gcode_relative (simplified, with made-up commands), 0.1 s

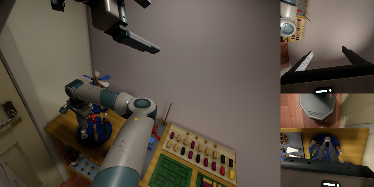R 437 240 916, -1 -1 -100, -4 100 -1, 14. L 518 -38 1504, 87 -20 -44, 46 65 61, 128. Base. Camera 163 -259 1610, 66 40 -63, 60 -79 12

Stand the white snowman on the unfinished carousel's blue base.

T1 G91 G1 X-0.2 Y0.6 Z-0.1 A0.0 B0.0 C0.0 S0.5
